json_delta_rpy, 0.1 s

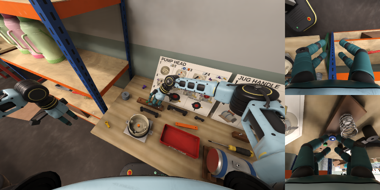R 520 -66 39, -4 45 -89, -100 -10 0, 16, tips 19 -16 131, 19 16 131, -19 13 130, -19 -13 130. L 357 387 125, 0 0 -100, 49 87 0, 32, tips 19 24 131, 19 -24 131, -19 -24 131, -19 24 131. Base. Camera 130 1 598, 63 0 -77, 0 -100 0

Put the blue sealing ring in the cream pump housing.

{"right": {"position": {"x": 0.0, "y": -0.2, "z": 4.1}, "grip": 0.00, "index": {"index_x": 0.0, "index_y": 1.0, "index_z": 0.2}}, "left": {"grip": 0.28}}
